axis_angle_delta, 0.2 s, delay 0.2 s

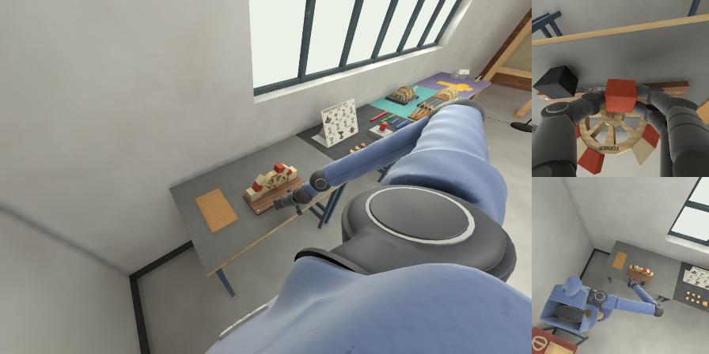R 509 -525 59, 51 -14 -85, 27 96 0, 41, tips 0 -32 176, 15 31 178, -15 32 178. Base. Head -40 45. Camera 116 -62 875, 54 -45 -72, -64 -76 0

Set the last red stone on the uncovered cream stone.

position: 2.1 -0.7 4.4; rotation: 0.04 0.20 0.98 16.2; gripper: 2.6; thumb: 0.0 1.3 -0.4; index: 0.0 -1.1 -0.3; middle: 0.0 -1.1 -0.3
base: 0.0 0.0 0.0
